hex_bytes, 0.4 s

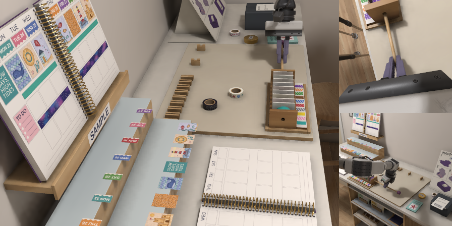R 313 600 1221, -7 94 -34, -98 1 21, 7. Camera 647, -4 53 84, 100 8 0

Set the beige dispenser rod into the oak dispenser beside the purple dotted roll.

8767FF833800800800FF8
